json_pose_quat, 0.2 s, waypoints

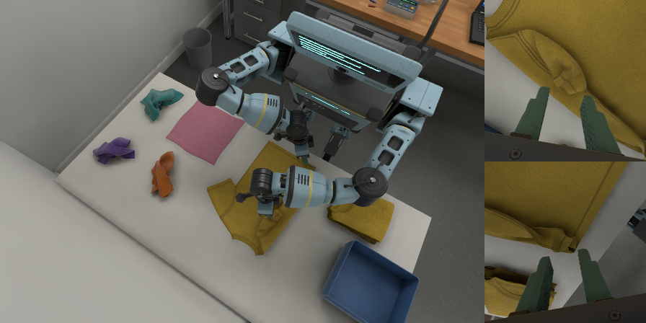R 293 21 897, -3 36 -93, -85 -50 -17, 30. L 555 11 906, 1 26 -97, -91 -40 -12, 37. Base. Camera 830 57 1898, -35 -22 -91, -53 84 1
{"right": {"position": [0.293, 0.021, 0.897], "rotation": [0.154, -0.859, 0.477, 0.101], "gripper": 0.030}, "left": {"position": [0.555, 0.011, 0.906], "rotation": [0.111, -0.835, 0.535, 0.066], "gripper": 0.037}, "base": [0.000, 0.000, 0.000]}

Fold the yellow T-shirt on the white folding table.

{"right": {"position": [0.293, 0.035, 0.897], "rotation": [0.126, -0.917, 0.374, 0.050]}, "left": {"position": [0.555, 0.021, 0.904], "rotation": [0.081, -0.905, 0.415, 0.037]}}
